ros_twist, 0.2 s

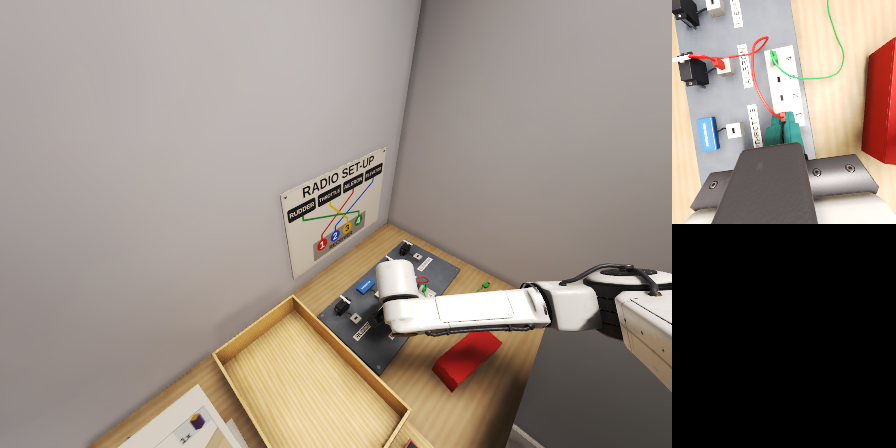R 653 -285 61, 1 -48 -88, -100 -3 0, 7. Base. Head -45 38. Camera 504 134 654, 56 -55 -61, -70 -71 0

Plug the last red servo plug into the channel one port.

twist: {linear: {x: 0.001, y: 0.001, z: -0.019}, angular: {x: 0.00, y: 0.00, z: 0.00}}
gripper: {position: 0.000}
cmd_vel: {linear: {x: 0.000, y: 0.000}, angular: {z: 0.00}}
head: {pan: 0.00, tilt: 0.00}
